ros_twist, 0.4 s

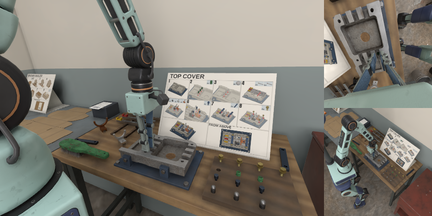R 361 55 65, -1 0 -100, -97 -26 1, 17. Base. Camera 53 -311 360, 68 64 -34, 67 -74 -6

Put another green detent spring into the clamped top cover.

twist: {linear: {x: 0.013, y: -0.030, z: 0.052}, angular: {x: 0.00, y: 0.00, z: 0.00}}
gripper: {position: 0.021}
cmd_vel: {linear: {x: 0.000, y: 0.000}, angular: {z: 0.000}}
